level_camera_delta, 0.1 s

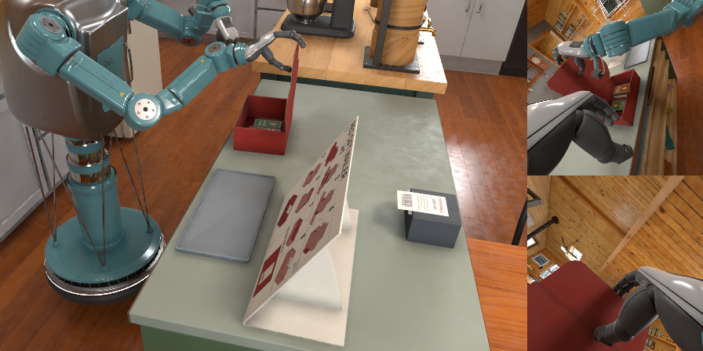R 107 469 1319, 91 39 -14, 39 -92 -6, 69, tips 15 5 124, 21 89 126, 4 89 125. L -97 567 1532, 0 100 0, -60 0 80, 49, tips 15 -14 125, 21 -79 125, 4 -79 125. Base. Camera 739, 2 56 83, 100 -4 0

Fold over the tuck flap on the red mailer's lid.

R494515502497500481501t500500500i500500500m500500500 L500500500500500500501t500500499i500500500m500500500 B500500500
